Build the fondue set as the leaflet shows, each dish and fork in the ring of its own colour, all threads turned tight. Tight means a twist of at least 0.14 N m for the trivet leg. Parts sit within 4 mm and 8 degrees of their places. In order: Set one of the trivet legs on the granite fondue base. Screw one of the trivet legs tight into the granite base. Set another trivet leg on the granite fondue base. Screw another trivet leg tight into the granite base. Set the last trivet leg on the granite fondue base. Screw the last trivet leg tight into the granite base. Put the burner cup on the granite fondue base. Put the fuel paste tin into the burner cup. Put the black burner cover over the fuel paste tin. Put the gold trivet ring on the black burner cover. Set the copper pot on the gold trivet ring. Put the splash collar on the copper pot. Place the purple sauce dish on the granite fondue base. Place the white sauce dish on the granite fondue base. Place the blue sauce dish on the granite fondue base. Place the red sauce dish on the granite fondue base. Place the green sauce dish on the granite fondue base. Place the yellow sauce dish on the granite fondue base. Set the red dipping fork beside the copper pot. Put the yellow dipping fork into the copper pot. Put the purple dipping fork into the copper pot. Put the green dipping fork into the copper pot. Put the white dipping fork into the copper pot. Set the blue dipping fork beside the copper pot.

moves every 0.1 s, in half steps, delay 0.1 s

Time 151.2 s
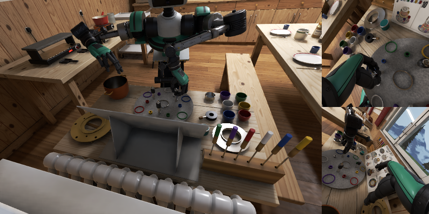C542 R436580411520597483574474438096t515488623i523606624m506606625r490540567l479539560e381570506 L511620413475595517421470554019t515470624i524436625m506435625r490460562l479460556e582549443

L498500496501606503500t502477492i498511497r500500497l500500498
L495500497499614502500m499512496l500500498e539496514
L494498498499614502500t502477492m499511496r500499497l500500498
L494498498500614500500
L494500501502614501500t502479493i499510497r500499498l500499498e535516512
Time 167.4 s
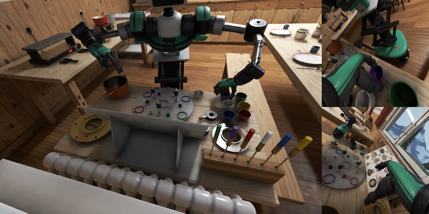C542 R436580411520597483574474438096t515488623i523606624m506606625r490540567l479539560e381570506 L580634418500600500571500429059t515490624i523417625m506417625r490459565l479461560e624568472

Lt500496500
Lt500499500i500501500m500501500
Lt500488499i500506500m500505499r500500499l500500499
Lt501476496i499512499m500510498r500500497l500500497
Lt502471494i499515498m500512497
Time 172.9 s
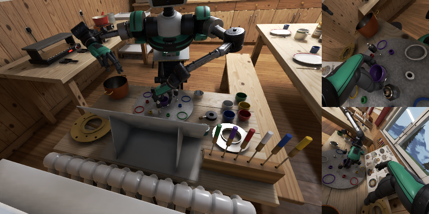C542 R436580411520597483574474438096t515488623i523606624m506606625r490540567l479539560e381569506 L492631408501600500597499474051t516487625i524421626m506422626r490459562l479460556e584567442

Lt500496499
Lt500495499m500502499
Lr500500499l500500499
hold
L500498500t500496500
L501490498
L501480498
L500474500
L499476502
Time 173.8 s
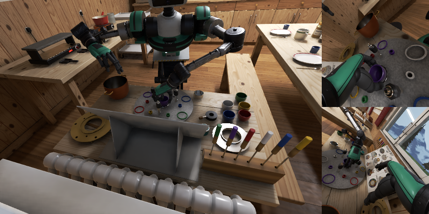C542 R436580411520597484574474438096t515488623i523606624m506606625r490540567l479539560e381569506 L492629408500600500597499474051t516487624i524421626m506422625r490459562l479460556e584566442

L499484502e501486498
L500492500
hold
hold
hold
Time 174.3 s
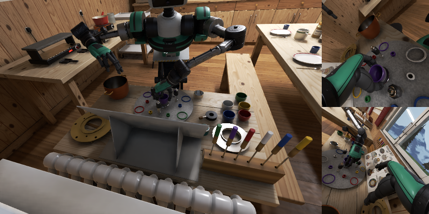C542 R436580411520597484574474438096t515488623i523606624m506606625r490540567l479539560e381570506 L492626408501600500597499474051t516487624i524421626m506422625r490459562l479460556e584564442

hold
hold
L500502500497500501500
L501504503493500503500
L501508503489500502500
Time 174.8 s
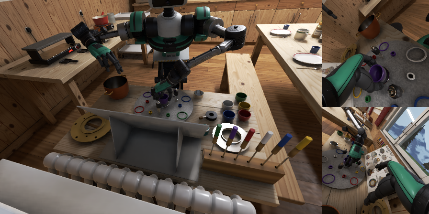C542 R436580411520597484574474438096t515488623i523606624m506606625r490540567l479539560e381570506 L492627408500600498597499474051t516487624i524421626m506422625r490459562l479460556e585565442

L501510503488500504500
L499510502489500502500
L501508503492500502500
L499506502
L502508501
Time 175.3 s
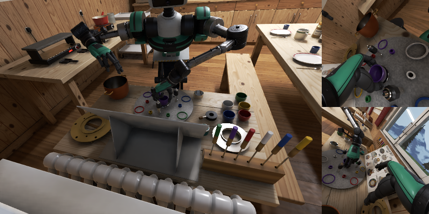C542 R436580411520597484574474438096t515488623i523606624m506606625r490540567l479539560e381570506 L492629408498599489597499474051t516487624i524421626m506422625r490459562l479460556e587565443

L502508504
L503506507503500499500
L499504504509500497500
L498504499518500495500
L499506494518500495500
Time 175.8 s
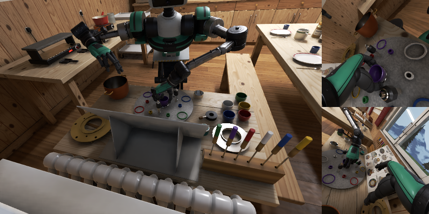C542 R436580411520597483574474438096t515488623i523606624m506606625r490540567l479539560e381570506 L492631409500600496597499474050t515487624i524422626m506422625r490459562l479460556e585566442

L500506493515500496500
L501504496509500497500
L499502497
hold
hold
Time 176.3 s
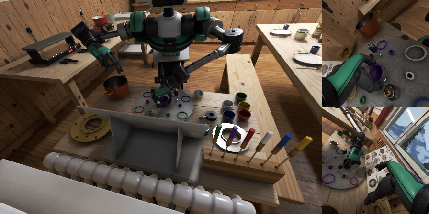C542 R436580411520597483574474438096t515488623i523606624m506606625r490540567l479539560e381570506 L492632408502600503597499474050t516487624i524422626m506422625r490459562l479460556e582568441

hold
L500482500
L503460499e504476501
L506432499500504500500e506464502
L509416501500506500500e506462502
L518408498500508500500e511464505
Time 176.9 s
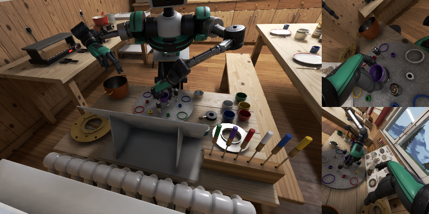C542 R436580411520597483574474438096t515488623i523606624m506606625r490540567l479539560e381570506 L493620408502600503596499472050t516487624i524422626m506422625r490459562l479460556e584562442

L529412496500510500500e517468507
L551426493500512500500e526472511
L568446493503512499500e536482515
L584470490503514499500e542492519
L592496490501514498500
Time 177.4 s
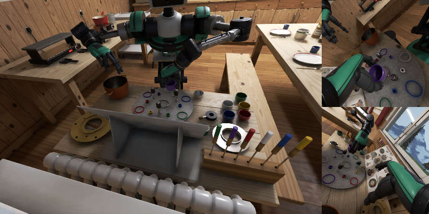C542 R436580411520597484574474438096t515488623i523606624m506606625r490540567l479539560e381570506 L507603406502600503592499462050t516487624i524422626m506422625r490459562l479460556e591556445

L593514491500514500500
L593526496500516500500
L593530498501516498500e542514524
L591528502501516498500e539508524
L590528506501516498500e538510526
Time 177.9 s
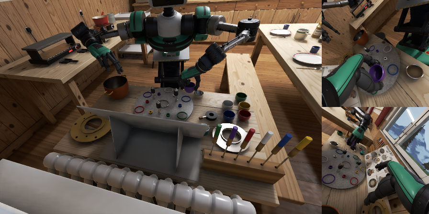C542 R436580411520597484574474438096t515488623i523606624m506606625r490540567l479539560e381569506 L531609405502600502586499450050t516487624i524422626m506422625r490459562l479460556e603560451

L589530512501516498500e540512530
L589526515501516498500e539510532
L589528519501516498500e539510534
L588528524500514500500e540508537
L587528528500514500500
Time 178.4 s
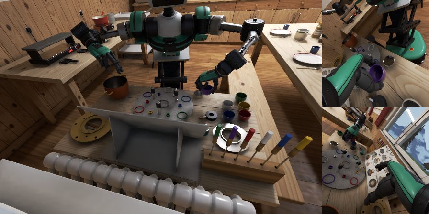C542 R436580411520597484574474438096t515488623i523606624m506606625r490540567l479539560e381569506 L554617409503600502579499438050t516487624i524422626m506422625r490459562l479460556e614563459

L586528530501512498500
L584530529501512498500
L582534529501510498500
L576538528500510500500
L556538521
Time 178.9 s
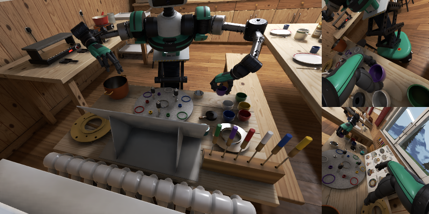C542 R436580411520597484574474438096t515488623i523606624m506606625r490540567l479539560e381569506 L574624416503600502573499431050t516487624i524422626m506422625r490459562l479460556e621565468

L533532513501504498500
L513518506
L503508502
L500510500
L500518500
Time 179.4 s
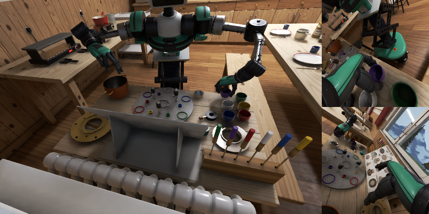C542 R436580411520597483574474438096t515488623i523606624m506606625r490540567l479539560e381569506 L580631418503600502571499429050t516487624i524422626m506422625r490459562l479460556e623567471

L500524500e498500496
L500522500
L500512500
hold
hold
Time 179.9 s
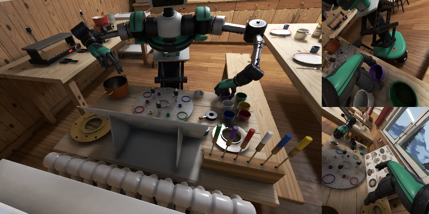C542 R436580411520597483574474438096t515488623i523606624m506606625r490540567l479539560e381570506 L581635418504600502571499429050t516487624i524422626m506422625r490459562l479460556e623568471

hold
Lt500497500i500502500m500501500l500500501
Lt500499500i500501500m500501500l500500501
Lt500501500i500499500m500499500l500500499
Lt500501500l500500499
Lt500502500i500498500m500498500
Lt500503500i500497500m500497500
Lt500506500i500493500m500493500r500500501l500500501
Lt500504500r500500502l500500502
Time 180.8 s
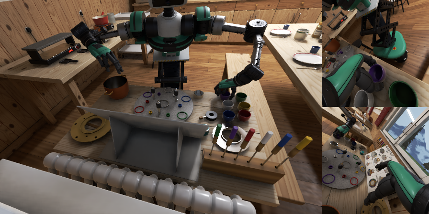C542 R436580411520597484574474438096t515488623i523606624m506606625r490540567l479539560e381570506 L581635418504600502571499429059t516491624i524417626m506418625r490459562l478460556e623568471

Ll501501502
Lm500498500r500500502l501501502
L500496500t499500500r500500502l501500502
L498482499
L494462501t500502500i500497499m500497500r500501501l500500501
L477444506499500502500t500503500m500496500r500501501
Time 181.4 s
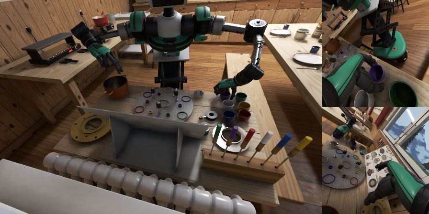C542 R436580411520597484574474438096t515488623i523606624m506606625r490540567l479539560e381570506 L580634418504600502571499429065t515494624i524413626m507413625r490459565l479461559e623567471

L452440513i500497500
L415458522498500503500
L386482528498500503500e484492477
L382498531499500504500
L393500529499500504500
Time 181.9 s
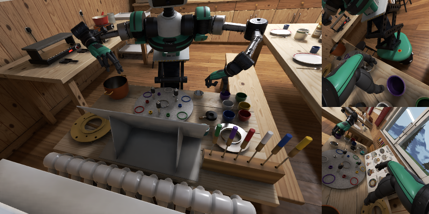C542 R436580411520597484574474438096t515488623i523606624m506606625r490540567l479539560e381569506 L561623423502600501571499429072t515496624i524410625m507410625r490460566l479461559e621565468

L419500522
L447498514
L473500508499500502500
hold
hold
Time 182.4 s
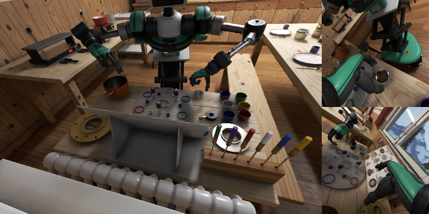C542 R436580411520597484574474438096t515488623i523606624m506606625r490540567l479539560e381570506 L545623427501600500571499429072t515496624i524410625m507410625r490460566l479461559e618565464

L500500500
hold
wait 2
L500512500
L500526500
L500538500e496506495
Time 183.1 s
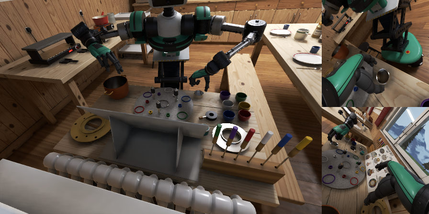C542 R436580411520597483574474438096t515488623i523606624m506606625r490540567l479539560e381570506 L545625427500600500571500429072t515496624i524410625m507410625r490460566l479461559e618566464

L500544500t500498500i500502500m500503500e496508495
L500538500t500495500m500502500e497510498
L500530500t501487500i499505500m500506500r500500498l500500498e498510499
L500514500t500496500i500504500r499500500l501500500e498504499
Lt500496500i500505500m500505500r500500501l500500501e500502500
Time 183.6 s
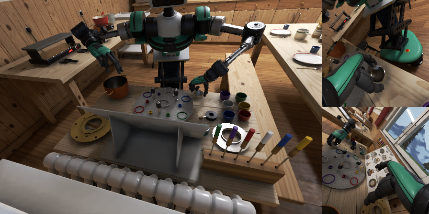C542 R436580411520597483574474438096t515488623i523606624m506606625r490540567l479539560e381570506 L545634427500600500571500429059t516488624i523413625m507414625r490460565l479461558e617569463

L500498500t499498500i500505500m500505500
Li500505500m500505500
Lt500496500i500502500m500502500
Lt502480497i499508499m500508498r500500497l501499498
Lt503466492i499515498m499514497
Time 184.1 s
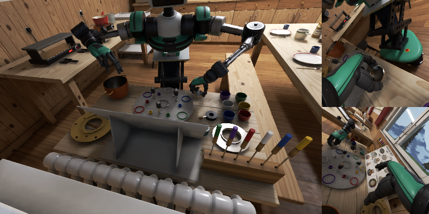C542 R436580411520597484574474438096t515488623i523606624m506606625r490540567l479539560e381570506 L545634427500600500571500429052t515486624i524419625m507419625r490460566l479461559e617568463

L500496500t503467491i499516497m499515496r500500497l501500497
L500482500t502471493i499516498m500516497r500500497l500500497
L497462501502498501500t501477496i499513499m500513498r500500497
L492436497502496501500t500483497i499510499m500510498r500500497l500500498
L485414494500492500500t500487498i499507499m500508499r500500497l501499498
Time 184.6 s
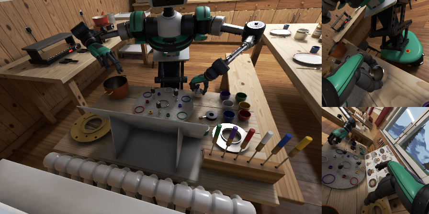C542 R436580411520597484574474438096t515488623i523606624m506606625r490540567l479539560e381570506 L545627426500600501572501430051t515485624i524419625m506419625r490460561l479460555e618567464

L463404487498486499500t500491499i499505500m500506499l501499498e491466489
L441404479500480500500t500493499i499504499m500504499r500499498l500499498e476464474
L417418469500478500500t500494500i499503500e459470460
L400438465500476500500t501492499r499498499e445476450
L390456463500476500500t501487499i500505500m500506499e434478448
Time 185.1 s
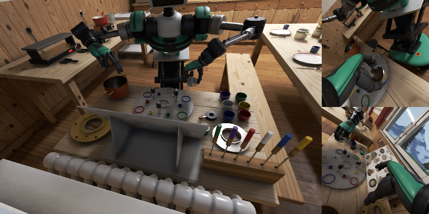C542 R436580411520597483574474438096t515488623i523606624m506606625r490540567l479539560e381569506 L528605421500600500582500443052t515487625i523419625m506419625r490459558l479459553e610559456

L386472461500474500500t501483498i500507500m500507499r499499499l500499499e427482447
L385488460499474502500i499508499m500508498r500499499e422488451
L387510459499474502500i499508499m500508499e420494457
L398542464497476501500t501486498i499507499r500499499l500500499
L417574472497478501500t500487498m500507499
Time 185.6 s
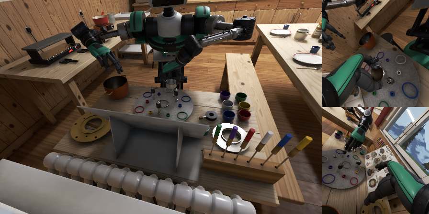C542 R436580411520597483574474438096t515488623i523606624m506606625r490540567l479539560e381569506 L499605411501600501593500463051t515485625i524420625m506419625r490457557l478458552e589556444

L446592483499482502500i499506500
L474590489499486502500t500488499m500506499e483536493
L491572496497490501500t501489499i500505500e497524498
L500548500497494501500e503516499
L501526503
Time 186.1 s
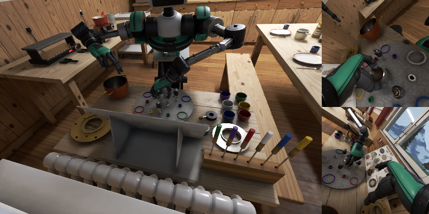C542 R436580411520597484574474438096t515488623i523606624m506606625r490540567l479539560e381570506 L491624408500600500596500474052t515486625i524420626m506419625r490457556l478458551e584564441

Li499505499
Lt500489499m500505499
Lt500490499
Lt500489499
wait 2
L500502500496500502500t501488499m500506499
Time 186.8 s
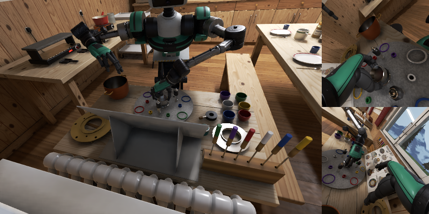C542 R436580411520597484574474438096t515488623i523606624m506606625r490540567l479539560e381570506 L492625408500600500596500474052t515486625i524420625m506419625r490457556l478458551e584565442

L502504501491500503500
L503506502485500504500
L502506504479500505500
L502506504482500505500
L501506503488500504500
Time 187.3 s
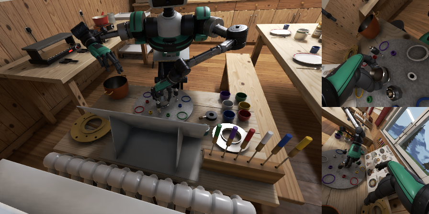C542 R436580411520597484574474438096t515488623i523606624m506606625r490540567l479539560e381570506 L492627408497599488597500474052t515486625i524419625m506419625r490457556l478458551e588564443

L502508501
L502510501
L501508506
L502504508
L501502503508500498500
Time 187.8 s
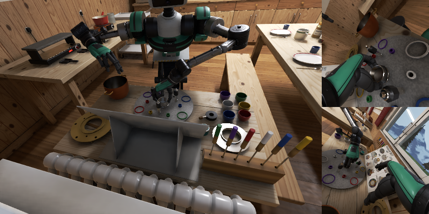C542 R436580411520597484574474438096t515488623i523606624m506606625r490540567l479539560e381570506 L492629408496599485597500474052t515486625i524419625m506419625r490457556l478458551e589565444

L498504496518500495500
L497506493519500494500
L497504493516500494500
L498502496509500497500e483500496
hold
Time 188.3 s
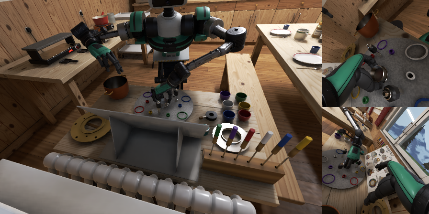C542 R436580411520597484574474438096t515488623i523606624m506606625r490540567l479539560e381570506 L492630408500600498597500474052t515486625i524419625m506419625r490457556l478458551e584567442

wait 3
Lt500491499i500504500m500505499
Lt500497500i500501500m500502500
Lt500501500i500499500m500499500
Lt500501500i500499500
Lt500502500i500498500m500498500
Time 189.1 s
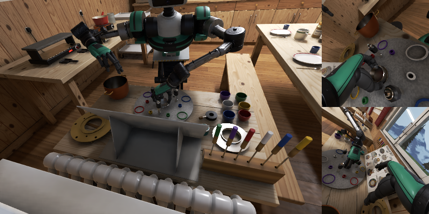C542 R436580411520597484574474438096t515488623i523606624m506606625r490540567l479539560e381569506 L492631408500600498597500474055t515488625i524418625m506418625r490457556l478458551e584567442

Lt500502500i500497500m500497500
Lt500506500i500494500m500494500r500501501l500501501
Lt500506500r500500503l500500503
Lr500501504l500501503
Lr500503505l501502506
L500496500r500503504l501501503
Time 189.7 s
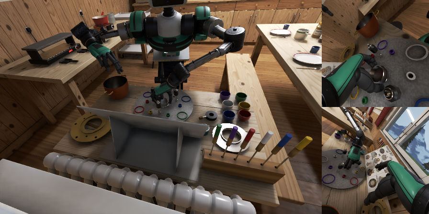C542 R436580411520597483574474438096t515488623i523606624m506606625r490540567l479539560e381569506 L492631408500600498597500474067t515494625i524412625m506412625r490458560l478459554e584567442

L500482500r500502504l500500503
L503464499r500500502l500500502
L516446491500494500500r500500502
L534440482500486500500t500499500i500503500m500503500r500499502l501501502e529468510
L565454462500474500500t500497500i500502500m500502500e550472520
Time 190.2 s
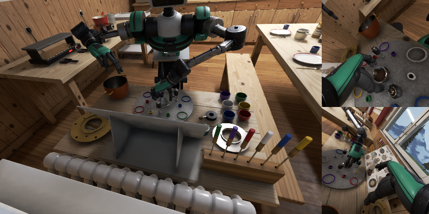C542 R436580411520597484574474438096t515488623i523606624m506606625r490540567l479539560e381569506 L494622407500600498597500477068t515495625i524412625m506412625r490461565l478460559e588562443

L593476445502464501500t501484499i499508500m500508499r500499499l501500499e561482527
L607492433503456499500t500498500i500501500m500501500r500500501l501500500e562492530
L605492424501452498500r500500501l500500501e553492529
L595494417501450498500r500500501l500500501e536494522
L586492406500448500500e520492514
